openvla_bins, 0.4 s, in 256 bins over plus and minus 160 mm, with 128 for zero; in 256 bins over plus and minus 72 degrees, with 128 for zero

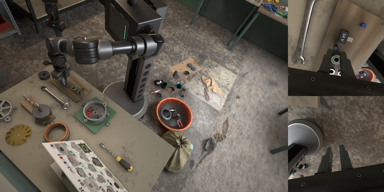R -612 -429 1200, -19 55 81, -94 -35 2, 18. L -502 -93 1055, -19 55 82, 42 -70 57, 20. Base. Camera 973, 18 -55 -81

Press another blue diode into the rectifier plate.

128 128 128 128 128 128 41 127 133 134 128 128 128 45 128 128 128
